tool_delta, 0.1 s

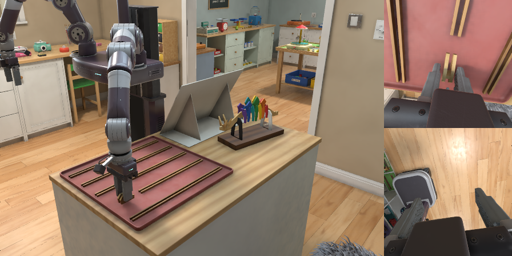R -892 452 1681, 0 100 0, -74 0 68, 94. L -217 619 930, 0 100 0, 73 0 -68, 28. Base. Camera 650, 0 39 92, 100 0 0

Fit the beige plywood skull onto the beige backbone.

R500500500 L499500502500500500500 B500500500
